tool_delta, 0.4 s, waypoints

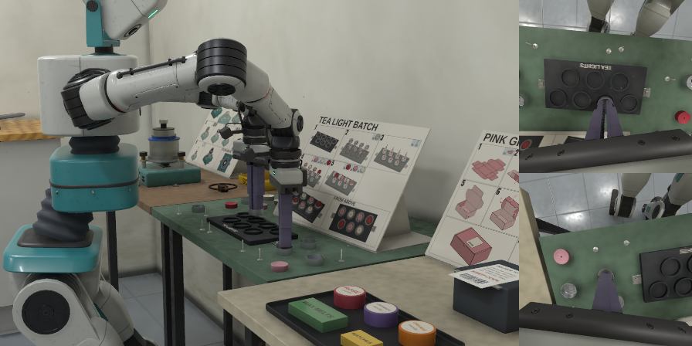R 54 413 1469, 0 100 0, -17 0 99, 0. L -11 393 1714, 0 100 0, -64 0 77, 6. Base. Camera 1242, 0 18 98, 100 1 0

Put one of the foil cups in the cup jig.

R500500511500500500501 L500500518500500500503 B500500500
